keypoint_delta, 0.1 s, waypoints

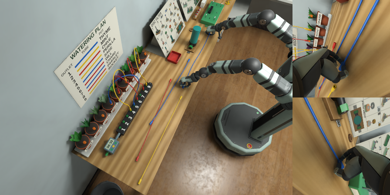R 539 1151 1257, 15 94 30, -90 0 44, 2, tips 15 28 90, 16 48 92, 5 37 56, -9 34 50. L 262 1151 719, -14 94 -31, 92 0 -40, 2, tips 15 -28 90, 15 -48 92, 6 -36 55, -8 -34 50. Base. Camera 1151, -1 88 48, 100 1 0

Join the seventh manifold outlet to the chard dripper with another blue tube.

R499488500496501502504501498t500504499i500495498m500500498r500501499 L500489500496500502504500498t500497499i501504498m500500499r500500499 B500500500
